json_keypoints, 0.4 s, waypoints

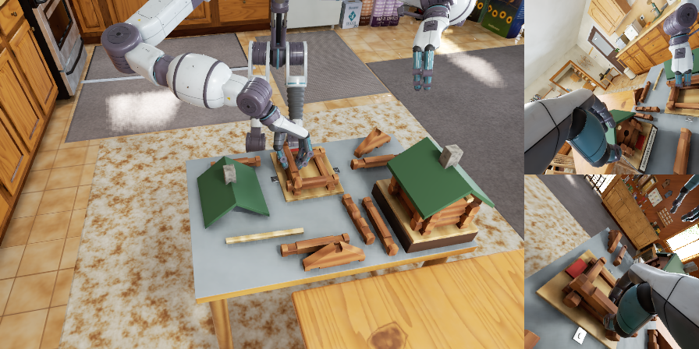R 641 36 73, 31 3 -95, -22 97 -5, 18, tips 21 39 153, 30 78 154, 5 78 154. L 553 397 313, 32 13 -94, -88 40 -25, 36, tips 21 -29 154, 30 -86 154, 6 -86 154. Base. Camera 1473 -38 823, -72 -2 -69, -2 100 0
{"right": {"points": [603.0, 32.8, 187.1, 644.8, 17.4, 74.1, 636.5, 54.4, 72.4], "thumb": [21.2, 39.2, 152.9], "index": [30.1, 77.6, 154.4], "middle": [5.3, 77.7, 154.5]}, "left": {"points": [514.6, 382.1, 425.8, 528.4, 408.5, 306.2, 577.9, 385.8, 320.1], "thumb": [20.9, -29.4, 153.6], "index": [29.5, -85.9, 154.5], "middle": [5.8, -86.2, 154.4]}, "base": [0.0, 0.0, 0.000]}

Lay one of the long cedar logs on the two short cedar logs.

{"right": {"points": [603.8, 33.3, 175.8, 644.1, 25.5, 62.5, 638.9, 47.8, 61.4], "thumb": [23.2, 64.2, 144.0], "index": [29.7, 60.1, 148.3], "middle": [6.1, 68.3, 150.5]}, "left": {"points": [514.7, 382.1, 425.7, 528.4, 408.5, 306.1, 578.0, 385.8, 320.0], "thumb": [21.0, -29.4, 153.6], "index": [29.5, -86.4, 154.5], "middle": [5.8, -86.5, 154.4]}}
